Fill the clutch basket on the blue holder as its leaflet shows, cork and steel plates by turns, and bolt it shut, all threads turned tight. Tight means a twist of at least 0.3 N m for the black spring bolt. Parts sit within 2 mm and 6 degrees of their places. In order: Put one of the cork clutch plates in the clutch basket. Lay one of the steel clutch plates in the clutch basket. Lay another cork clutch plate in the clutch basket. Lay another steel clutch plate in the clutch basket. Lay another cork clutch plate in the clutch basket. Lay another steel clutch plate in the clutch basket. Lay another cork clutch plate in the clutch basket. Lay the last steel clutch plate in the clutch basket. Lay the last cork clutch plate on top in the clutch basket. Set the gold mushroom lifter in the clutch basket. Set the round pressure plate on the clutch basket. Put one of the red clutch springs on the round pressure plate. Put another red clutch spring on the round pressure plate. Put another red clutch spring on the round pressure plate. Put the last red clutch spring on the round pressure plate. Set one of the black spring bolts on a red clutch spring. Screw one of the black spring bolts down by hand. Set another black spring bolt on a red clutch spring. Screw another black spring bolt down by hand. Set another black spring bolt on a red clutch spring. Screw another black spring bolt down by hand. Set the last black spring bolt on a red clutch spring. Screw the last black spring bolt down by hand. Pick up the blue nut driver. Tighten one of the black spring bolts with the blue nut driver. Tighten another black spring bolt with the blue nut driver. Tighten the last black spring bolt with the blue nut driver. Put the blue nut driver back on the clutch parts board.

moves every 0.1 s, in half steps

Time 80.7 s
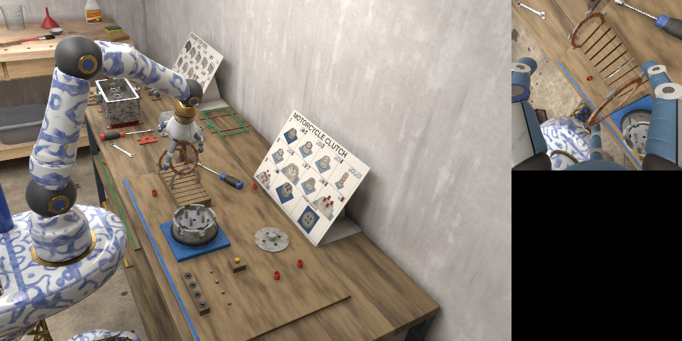C534 R448679535478593528570535438142t500406639i569538647m430538646e409582469

R534518399483486487500
R534518399485486488500
R532518399485486488500
R533518397485486488500
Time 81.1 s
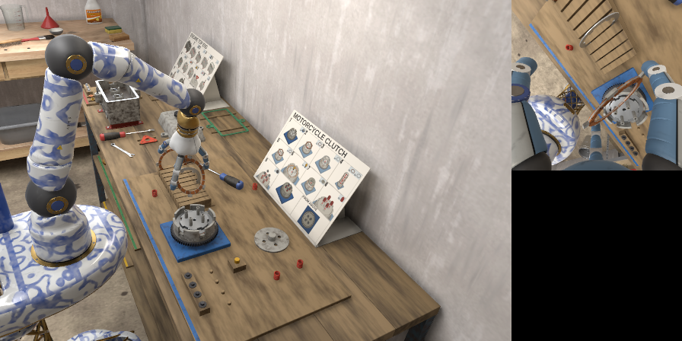C534 R454682516483597518577524441142t500406639i569538647m430538646e407581464

R534518399485486488500
R533516403485488488500
R528514416488490489500
R518514437490492491500
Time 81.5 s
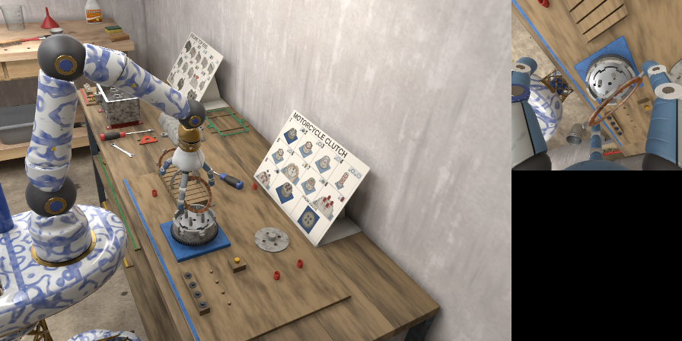C534 R461686495492599507584511447142t500406639i569538647m430538646e405580460

R504516470
R488520497497498497500
R481522510
R478522513500500502500
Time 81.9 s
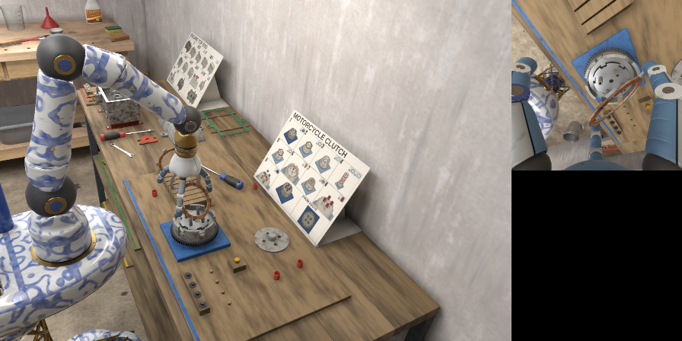C534 R459690493493600505585508448142t500406639i569538647m430538646e404579460

R482522512504500509500
R485522511509500515500
R488524507512500518500
R490524506512500518500
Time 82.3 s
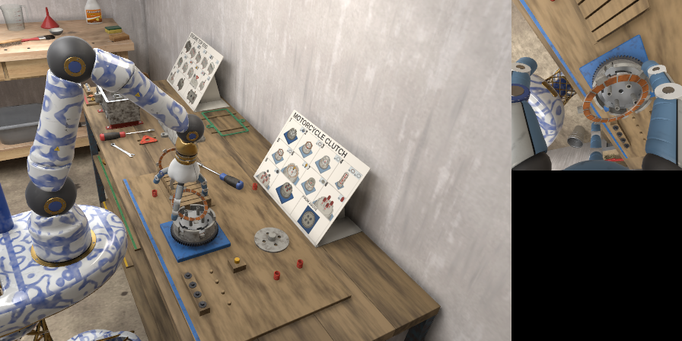C534 R455695496483598511584520449142t500406639i569538647m430538646e409581462

R495524503510500517500
R498522500507500512500
R500516498497500495500
R502512499486500476500
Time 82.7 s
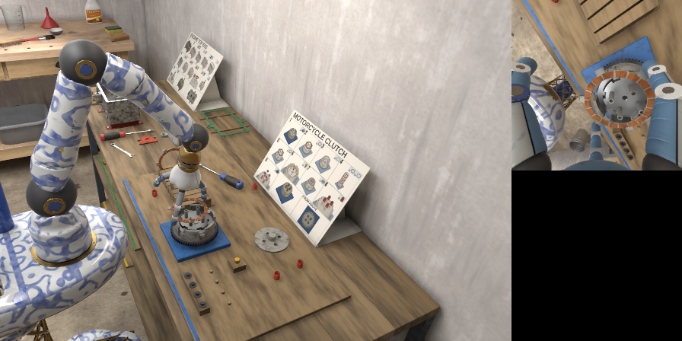C534 R455699496481598512583522449142t500406639i569538647m430538646e413582463

R509510496480500466500
R516512494480500466500
R516512494487500478500
R509512496
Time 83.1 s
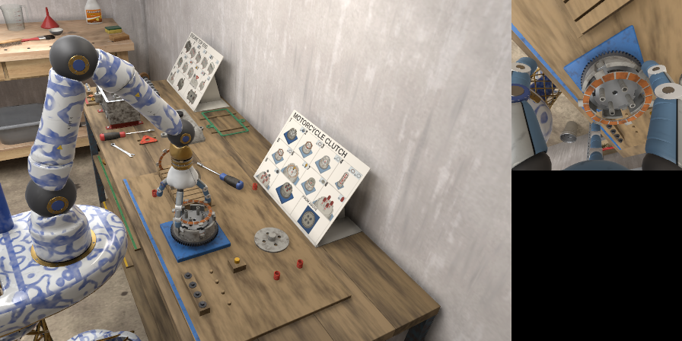C534 R458702494500600500585500448142t500406639i569538647m430538646e409581465

R505508497
hold
R500500500
hold
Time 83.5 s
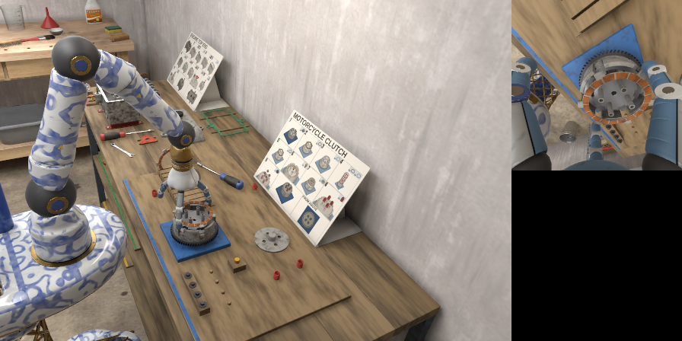C534 R459703494500600500585500448142t500406639i569538647m430538646e409582466

R500502500
R500510500495500495500
R500520502490498489500
R500522502
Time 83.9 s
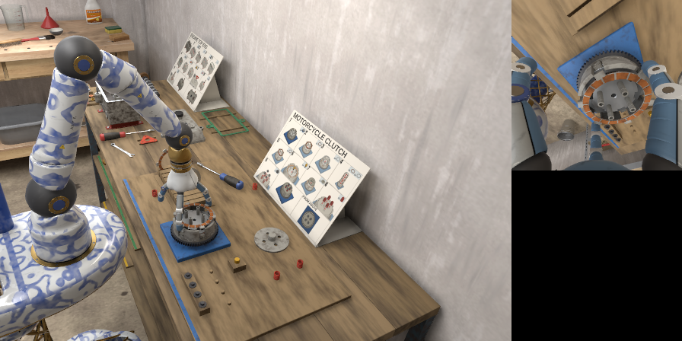C534 R459706494504600496586494449142t500406639i569538647m430538646e410582467

R498522500
R500522500500500498500
R500524500
R500518500
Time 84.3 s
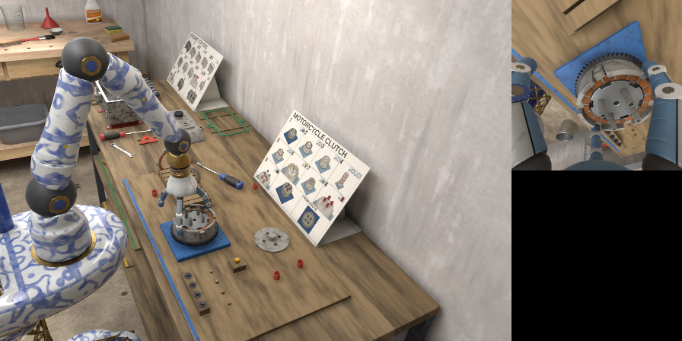C534 R459710494505600496586493449142t500406639i569538647m430538646e412583470

R500510500
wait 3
Ri496499501m504499501
Ri500500501m500500501
Rt500499499i501501500m499501500
Rt500498498i501501500m499501500
Rt500497498i501501500m499501500
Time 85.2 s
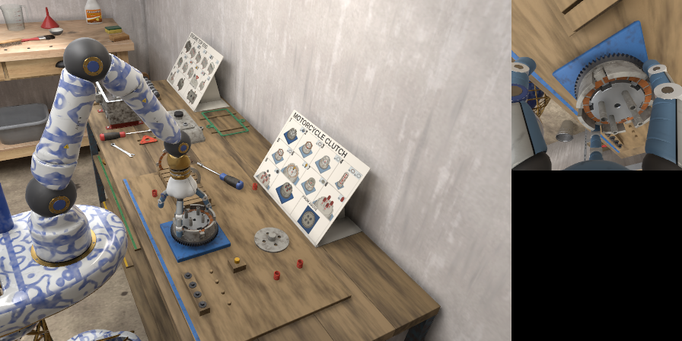C534 R459711494505600496586493449142t500405639i571538647m429539646e413584471

Rt500497497i502502499m498502499
Rt500500501i506505497m495504497
Rt500505504i505504497m496504497
Rt500507506
Rt500507504i501502499m499502499
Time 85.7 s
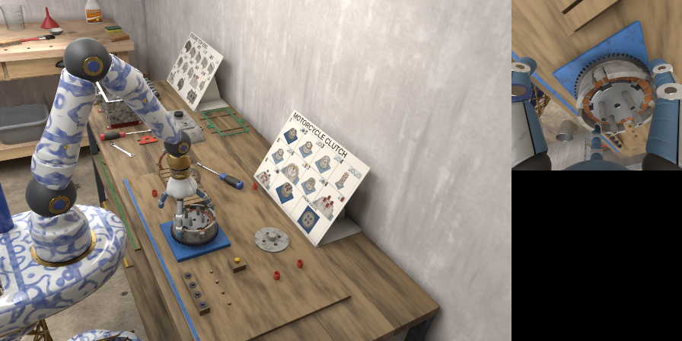C534 R459711494505600496586493449142t500407640i576543644m424543644e413584471

hold
Rt500503501
R500486500t500501501
R500462500
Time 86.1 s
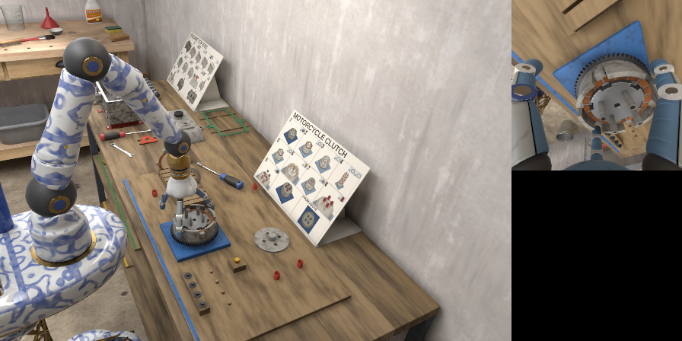C534 R459711494505600496586493449142t500412643i576544644m424544643e412584470

R499440504
R498424510501502502500
R499432520506506510500
R500456531513512520500
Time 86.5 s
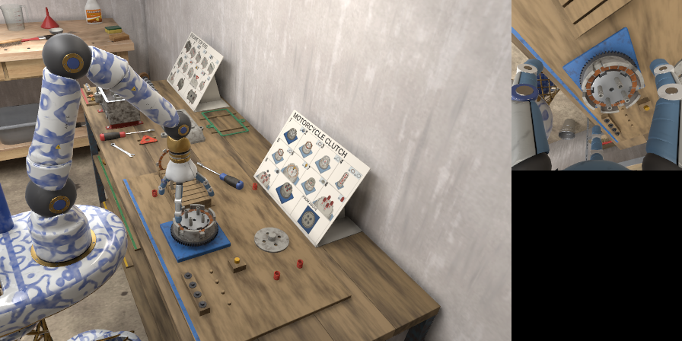C534 R458696496503600498585496447142t500412643i576544644m424544643e405580464

R501478537518514527500
R503490538520514528500
R501494537520516528500
R501496535522516528500
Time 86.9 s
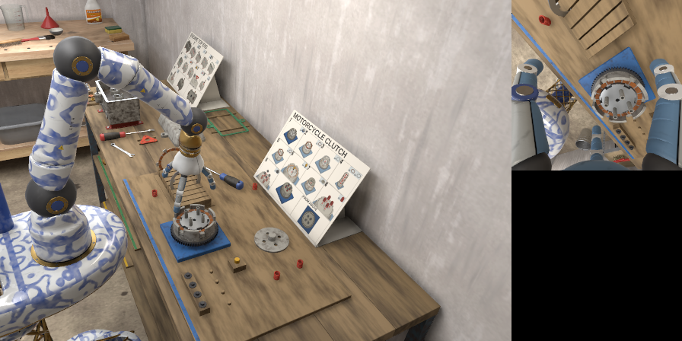C534 R458693505484598512577520439142t500412643i576544644m424544643e411582466

R504496534522516528500
R504496532522516526500
R504496532520516526500
R502496532520516528500
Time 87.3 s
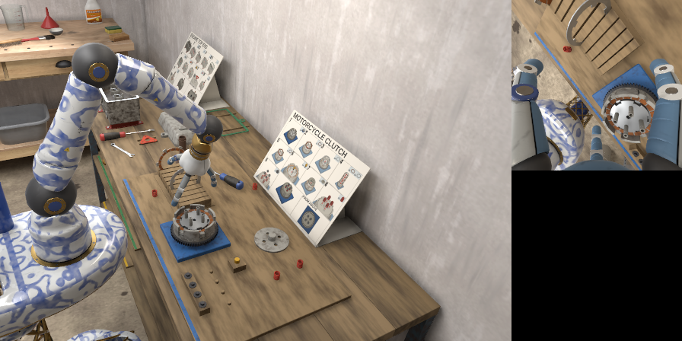C534 R458692513468590529563543436142t500412643i576544644m424544643e420586467

R502498532522516528500
R504498532522516528500
R505498530522516528500
R505500530520516526500
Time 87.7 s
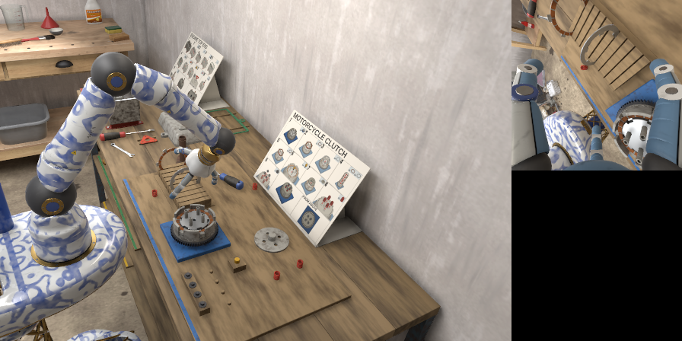C534 R459691519456578544547562437142t500412643i576544644m424544643e429590468

R505502530520516526500
R503500530522516528500
R503502530522516528500
R503502528522516526500
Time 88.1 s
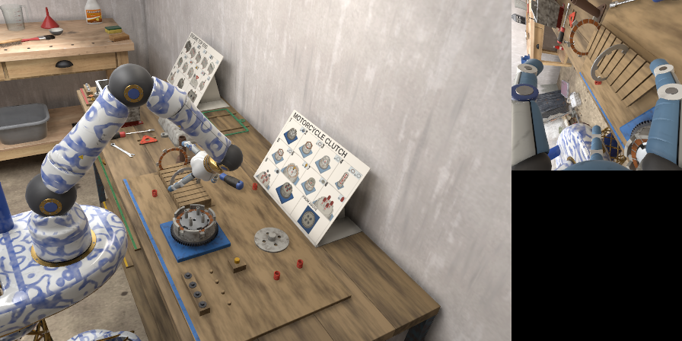C534 R460690527448559562523580444142t500412643i576544644m424544643e438596468

R503504528520516526500
R503508530520516528500
R497522534518516525500
R490540539517514521500
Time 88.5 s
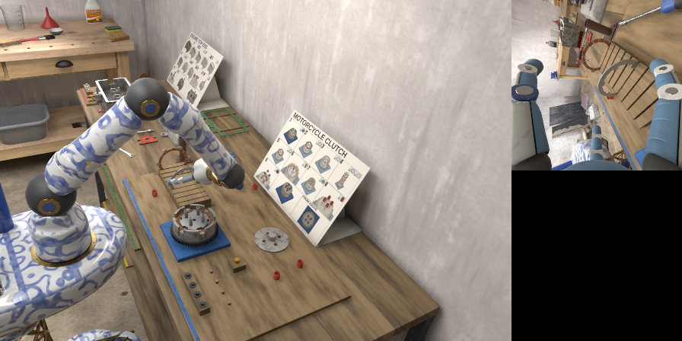C534 R460692534447539575501589455142t500412643i576544644m424544643e446604467

R484552539511508513500
R478556538505504505500
R476544535
R478526529
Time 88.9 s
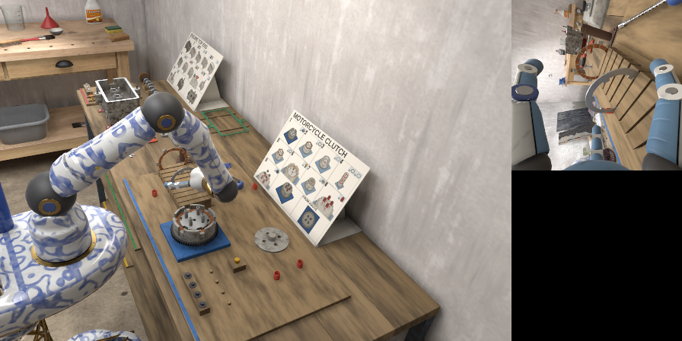C534 R456702542447531579494591460142t500412643i576544644m424544643e453613471

R486512521500500500500
R493504511
hold
hold
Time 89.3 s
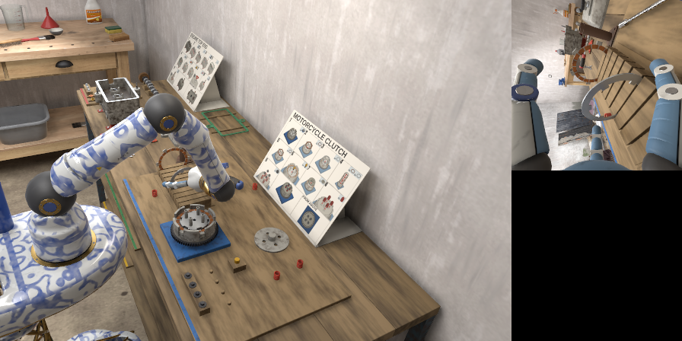C534 R454704545447531579494591460142t500412643i576544644m424544643e453614473

hold
R498500500
hold
hold
R500500498
